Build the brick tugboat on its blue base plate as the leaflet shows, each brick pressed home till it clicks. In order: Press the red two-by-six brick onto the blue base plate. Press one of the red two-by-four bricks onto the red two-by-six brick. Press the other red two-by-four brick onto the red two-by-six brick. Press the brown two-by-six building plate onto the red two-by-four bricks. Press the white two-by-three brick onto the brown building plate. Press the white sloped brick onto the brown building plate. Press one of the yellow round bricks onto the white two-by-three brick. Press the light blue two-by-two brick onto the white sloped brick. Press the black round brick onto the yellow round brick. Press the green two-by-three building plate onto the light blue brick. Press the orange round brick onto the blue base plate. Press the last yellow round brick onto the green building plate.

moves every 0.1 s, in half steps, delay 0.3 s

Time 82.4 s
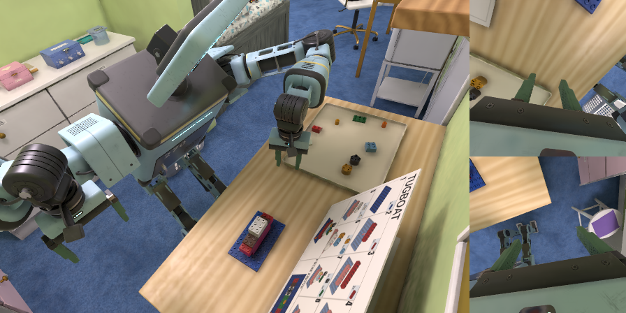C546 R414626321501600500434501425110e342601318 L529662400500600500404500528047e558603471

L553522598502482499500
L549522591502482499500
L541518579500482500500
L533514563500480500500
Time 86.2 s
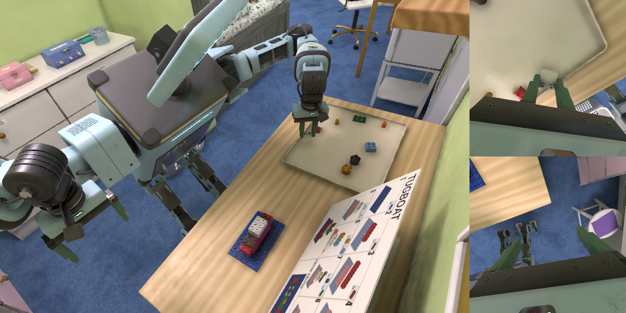C546 R413626321501600500434501425110e342601318 L547666433500600500400500499030e553610507

L448484404500518500500
L445484402498518501500e503470386
L445484402498516501500
L448482404500516500500
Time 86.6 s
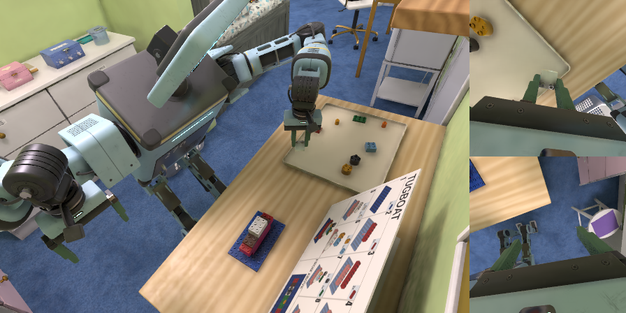C546 R413626321501600500434500425110e342601318 L536660412500600501401500511030e558603482

L448484404500516500500
L448486404498516501500
L446486404498518501500e463486399
L445488402498518501500
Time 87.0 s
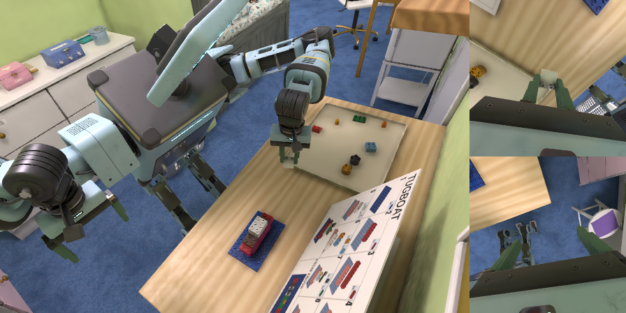C546 R413626321501600500434500425110e342601318 L523657391500600501403500524030e555598457

L447490402497516499500
L447494402499516498500
L447496402500518500500
L447498402498518501500
